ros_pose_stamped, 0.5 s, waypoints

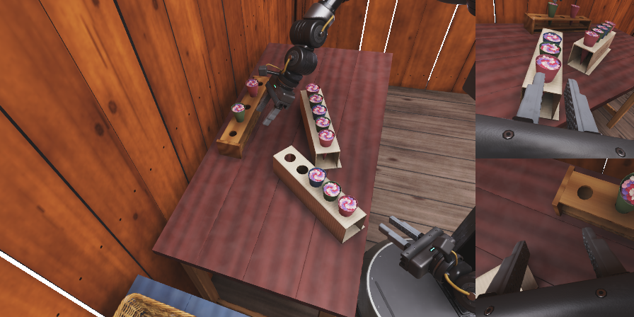R 511 -485 182, 60 2 -80, 2 -100 -1, 63. L 332 -16 170, 33 -92 -21, -94 -33 -2, 24. Base. Camera 684 295 899, -5 -66 -75, -97 22 -12
right_pose: {position: {x: 0.5106, y: -0.4851, z: 0.1820}, orientation: {x: -0.949, y: -0.007, z: -0.316, w: 0.008}}
right_gripper: {position: 0.0628}
left_pose: {position: {x: 0.3323, y: -0.0157, z: 0.1698}, orientation: {x: 0.632, y: -0.453, z: 0.517, w: 0.358}}
left_gripper: {position: 0.0245}
base: {forward: 0.0000, left: 0.0000, turn_left: 0.000}

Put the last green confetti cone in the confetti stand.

right_pose: {position: {x: 0.5493, y: -0.5916, z: 0.1741}, orientation: {x: -0.912, y: 0.261, z: -0.304, w: -0.085}}
left_pose: {position: {x: 0.3324, y: -0.0155, z: 0.1696}, orientation: {x: 0.631, y: -0.453, z: 0.518, w: 0.357}}
